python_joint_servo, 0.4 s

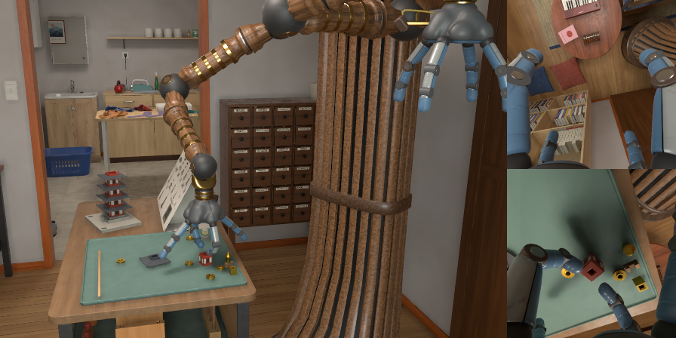R joints 51 61 -129 102 49 -64 -5, 488 -181 52, 0 0 -100, 25 97 0, 43, tips 0 -31 163, 146 0 157, 0 31 163, -146 0 157. L joints -15 88 74 118 -96 -105 -13, 472 564 607, 0 0 -100, 0 -100 0, 195, tips 0 110 179, 110 0 179, 0 -110 179, -110 0 179. Torso joints 601. Base. Camera 1467 983 721, -69 -67 -25, -70 72 1
right.servo_j([0.892, 1.065, -2.254, 1.781, 0.857, -1.112, -0.079])
right.gripper.move(0.043)
right.move_thumb(0.000, -0.031, 0.163)
right.move_index(0.146, 0.000, 0.157)
right.move_middle(0.000, 0.031, 0.163)
right.move_ring(-0.146, 0.000, 0.157)
left.servo_j([-0.268, 1.542, 1.283, 2.054, -1.682, -1.834, -0.227])
left.gripper.move(0.195)
left.move_thumb(0.000, 0.110, 0.179)
left.move_index(0.110, 0.000, 0.179)
left.move_middle(0.000, -0.110, 0.179)
left.move_ring(-0.110, 0.000, 0.179)
torso.move(0.601)
base.move(0.000, 0.000, 0.000)

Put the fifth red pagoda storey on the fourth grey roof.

right.servo_j([0.884, 1.032, -2.267, 1.724, 0.838, -1.081, -0.094])
right.gripper.move(0.042)
right.move_index(0.146, 0.000, 0.158)
